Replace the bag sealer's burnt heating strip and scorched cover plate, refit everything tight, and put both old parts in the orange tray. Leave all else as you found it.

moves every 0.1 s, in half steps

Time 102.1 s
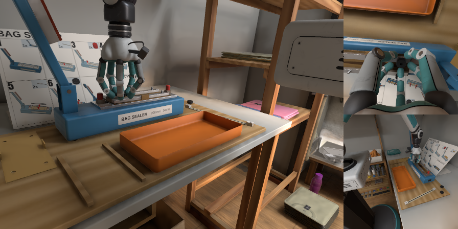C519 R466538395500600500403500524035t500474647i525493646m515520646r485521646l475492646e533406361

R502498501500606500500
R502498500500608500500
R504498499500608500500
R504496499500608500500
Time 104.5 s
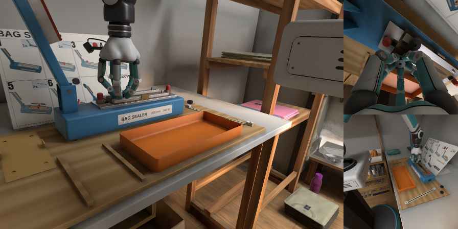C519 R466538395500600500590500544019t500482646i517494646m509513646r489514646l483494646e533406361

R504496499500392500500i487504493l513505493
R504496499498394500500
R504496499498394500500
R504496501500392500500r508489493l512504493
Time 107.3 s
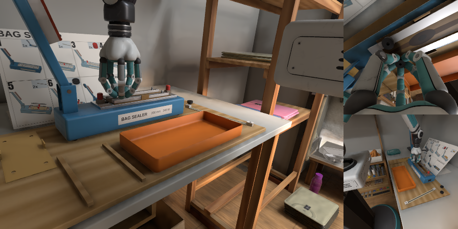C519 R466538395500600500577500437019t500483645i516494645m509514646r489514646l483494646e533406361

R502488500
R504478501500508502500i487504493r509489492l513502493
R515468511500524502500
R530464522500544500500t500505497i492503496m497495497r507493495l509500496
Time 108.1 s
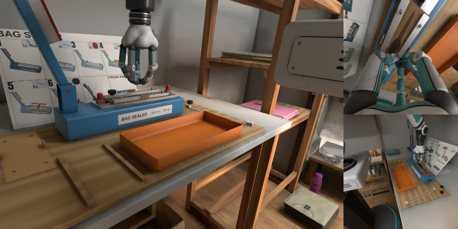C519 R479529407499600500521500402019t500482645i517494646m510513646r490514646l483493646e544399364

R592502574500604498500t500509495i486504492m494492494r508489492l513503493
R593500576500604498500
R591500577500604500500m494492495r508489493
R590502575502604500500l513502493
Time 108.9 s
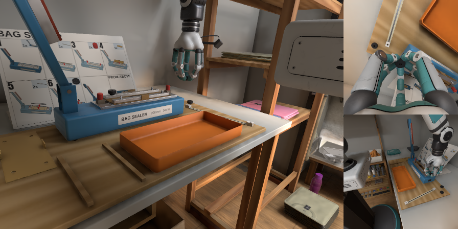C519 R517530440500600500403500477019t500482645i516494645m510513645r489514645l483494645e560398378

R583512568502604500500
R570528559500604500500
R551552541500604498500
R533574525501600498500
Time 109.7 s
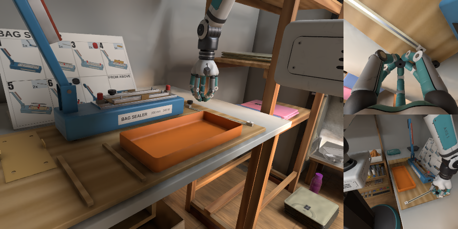C519 R534555454501600500452501588019t500482645i516494645m510513645r489514645l483494645e561413396

R501530498500512502500
R502516500t500506498i491503496m497496498r506493496l508501496
R502506500t500502500i497501499m499499500r502498499l503500499
Rt500499500i501500500m500500499r499500500l499500500
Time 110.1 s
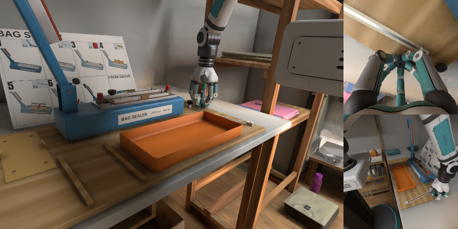C519 R534559454500600500457500590020t500482646i517494646m510514646r489515646l483494646e561416398

Rm500500499
R501498498t500499499m500501499r500500499
Ri501500499m501501500r500501499l500500499
Rt500497500i503499500m502503500r499503500l498499500
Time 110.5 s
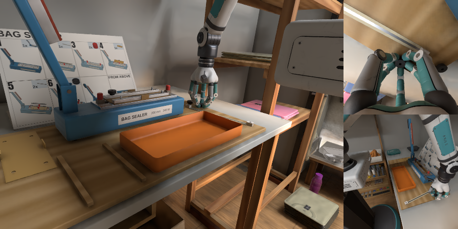C519 R534559454500600500457500590023t500480645i518493646m511515645r488516646l481493646e561416398

Rt500496500i504498500m502503500r497504500l496498500
Rt500497500r498503500
Rt500498500i503499500m503503500r498503500l497499500
Rt500498501i503500501m503503501r499502501l498500501
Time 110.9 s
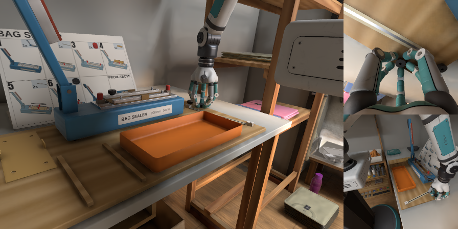C519 R534559454500600500457500590030t500477645i522492646m513518645r486519646l478492646e561416398

Rt500498501m502503501r499502501l498500501
Rt500498501
hold
Ri501500500
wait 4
R500500498
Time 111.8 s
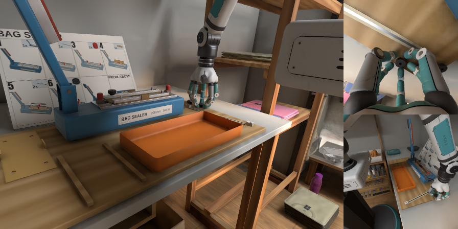C519 R534559454500600500457500590035t500474647i525492647m515520646r485521646l476492647e561416398

hold
hold
hold
R502490500l499500500
R502478500500502500500
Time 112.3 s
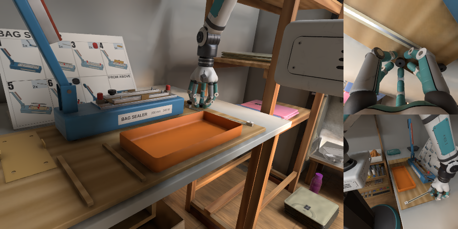C519 R534558454500600500457500590035t500474647i525492647m515520646r485521646l475492647e561416397

R501456498500512500500
R501438498500522500500
R497420495500536500500
R489412490500550500500
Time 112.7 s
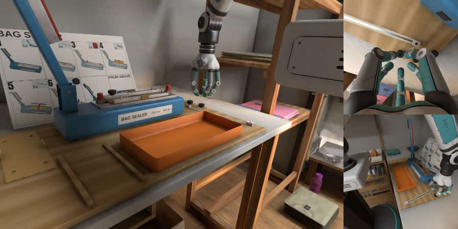C519 R533545453500600500477500597035t500474647i525492647m515520646r485521646l475492647e563408392

R471422480500560500500
R451440469500564500500
R429462455500566498500
R415478447500568500500
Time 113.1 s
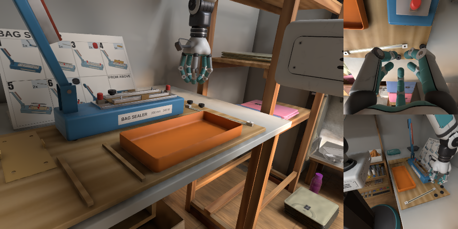C519 R521533446501600500524500597035t500474647i525492647m515520646r485521646l475492647e561401383

R407486440500568500500
R407488438498568500500
R405488439499568502500
R407490438500568502500
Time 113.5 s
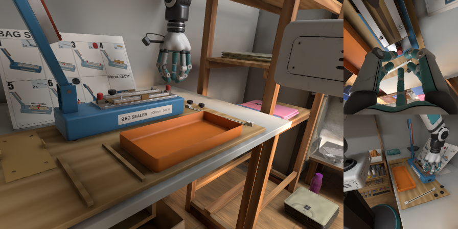C519 R500531433500600500568500574035t500474647i525492647m515520646r485521646l475492647e552401377

R407490438500568500500
R405490441500568500500
R407488440500568502500
R407488440500568502500
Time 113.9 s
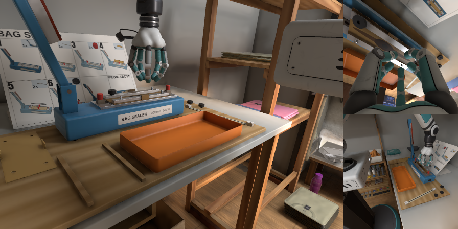C519 R480529420501600500595499532035t500474647i525492647m515520646r485521646l475492647e544403371

R407488440499568502500
R410492442499564502500
R422492449500556502500
R439496459500546500500
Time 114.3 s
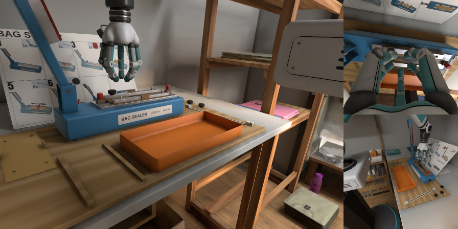C519 R461528408500600500599500488035t500474647i525492647m515520646r485521646l475492647e535407365

R460498473500532500500
R480500484500518502500
R492500494
hold
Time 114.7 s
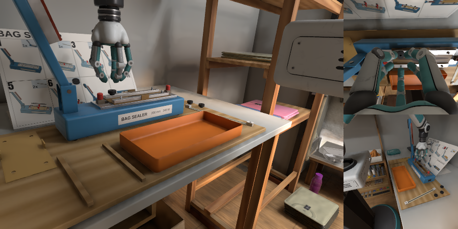C519 R457528405500600500597500477035t500474647i525492647m515520646r485521646l475492647e532409364

R504498501498500500500
hold
hold
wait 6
R504508499
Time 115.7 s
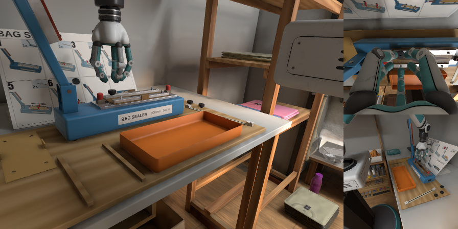C519 R457528405500600499597500477035t500474647i525492647m515520646r485521646l475492647e532409364

R504518499
R504532499502500500500
R502540500t500502500i499500500m500499500r501499500l502501500
R502534500t500505500i495502500m498496500r502496500l505502500
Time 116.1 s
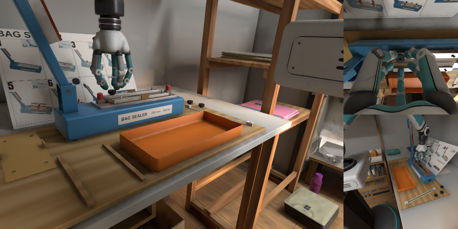C519 R457535405500600500597500477035t500475647i525492647m515520646r485521646l475492647e530412365

R502522500i492503500m496494500l508503500
R504508499t500505500i495502500m497497500r503496500l505502500
R504502499500494502500t500505500i495502500m497496500r503496500l506502500
R502498500500456502500t500505500i496501500m497497500r503496500
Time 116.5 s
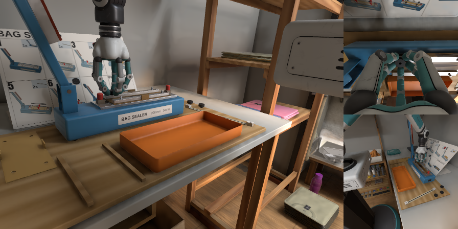C519 R457538405500600500598500478024t500480647i519494647m512516646r488516647l481494647e529414366

R504498499500416500500t500502499i496501499m498498499r502498499l504501498
R504498499500398500500t500507496i490503494m495492495r506492494l511504493
R504498499500394500500t500512492i484505489m491487490r510486489l518506488
R504498499500392500500t500513492i482505488m490486489r511486489l519507488
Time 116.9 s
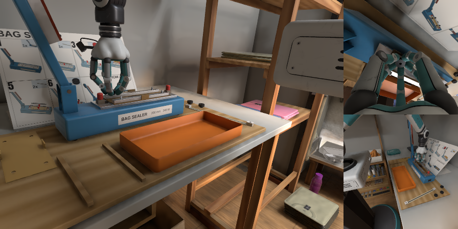C519 R457538405500600500589500545019t500482646i516495646m510514645r490515646l483494646e529414365

R504496499500392500500i483505489m491487490r510486490
R504496499498394500500m491487491r509486491l518506489
R504496499500394500500i484506490r508486491
R506494499500392500500
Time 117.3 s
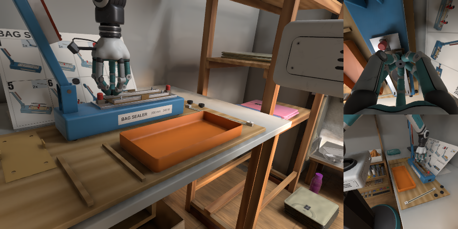C519 R457538405500600500531500595018t500482646i516495646m510513645r490515645l483495646e529414366

R506494499500392500500
R504496501500394498500
R504496501500394500500
R506496501500392500500
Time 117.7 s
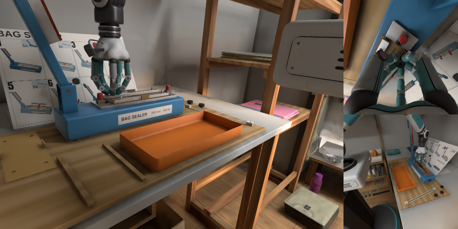C519 R457538405500600500455500589018t500483646i516495646m510514645r490515645l484495646e529414366

R506494501500392500500r507485490
R504496501500392500500
R504496501500394500500
R504494501500394500500
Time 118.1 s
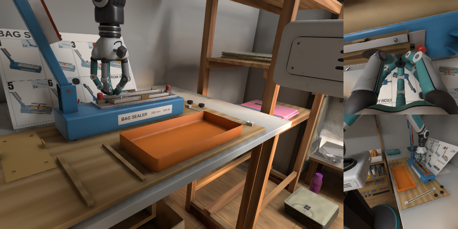C519 R457538404500600500405500530019t500483646i516495646m509514645r490515645l484495646e529414366

R504496501500392500500
R504496501500392500500
R504494501500394500500
R504494501500394500500
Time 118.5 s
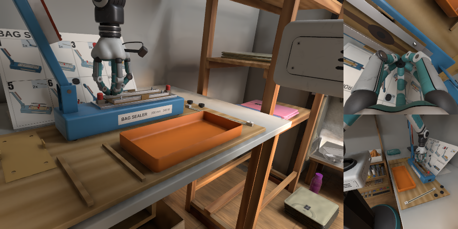C519 R457538404500600500411500454019t500483645i516496645m509514645r490515645l483495646e529414366

R504496501500392500500
R502496501500392500500
R502494501500394500500m493486491r508484491
R502494501500394502500
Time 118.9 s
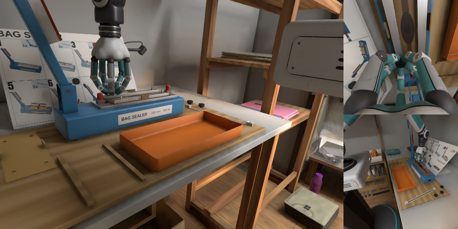C519 R457538405501600500470500404019t500483645i516496645m509514645r489515645l483495646e529414366

R502496501500392502500
R502496501500392500500t500511494i486505492m493487492r507486491l517506490
R502496500500394500500t500505498i494502497m497494497r503493497l508503496
R504496499500394500500t500499500i501500500m500500501r500500499l501500500
